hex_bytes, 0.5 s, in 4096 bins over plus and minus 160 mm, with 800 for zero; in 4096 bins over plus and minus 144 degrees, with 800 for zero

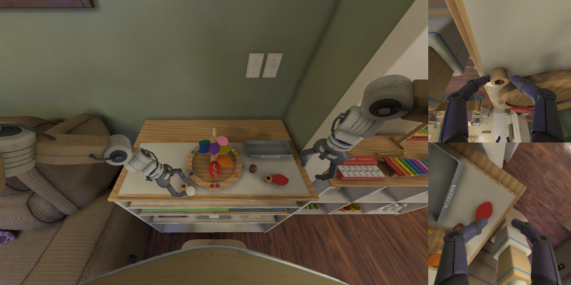R 364 470 275, 0 100 0, 52 0 -86, 43, tips 0 -30 146, 0 29 147. L -135 600 269, 50 87 0, 0 0 100, 43, tips 0 30 146, 0 -30 147. Base. Head 0 49. Camera 633, 0 75 66, 100 0 0

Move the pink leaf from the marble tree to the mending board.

7FC7FF7FE800800800A8180080080080080080056293848D800800800A84800800800800800800800800800800800
